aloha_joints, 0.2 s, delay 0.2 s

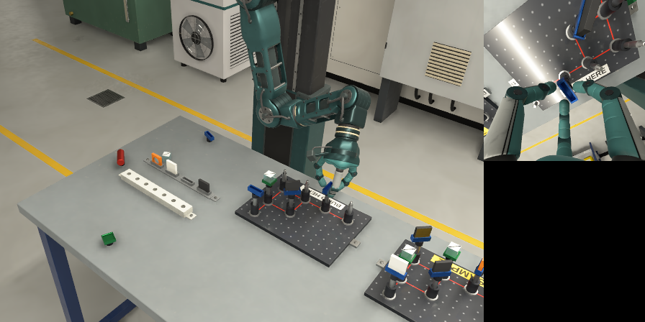R joints -90 8 116 -37 -103 -137, 149 331 949, 4 -10 -99, -87 -50 2, 31, tips 0 -24 152, 22 13 152, -19 11 152. Torso joints 762. Base. Camera 1097 783 1768, -63 -51 -59, -64 77 2
[-1.573, 0.137, 2.024, -0.649, -1.801, -2.398, 0.21, 0.000, -0.024, 0.152, 0.022, 0.013, 0.152, -0.019, 0.011, 0.152, 0.762, 0.000, 0.000, 0.000]

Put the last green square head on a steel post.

[-1.555, 0.175, 2.107, -0.668, -1.894, -2.477, 0.33, 0.000, -0.032, 0.152, 0.028, 0.017, 0.153, -0.029, 0.016, 0.153, 0.762, 0.000, 0.000, 0.000]
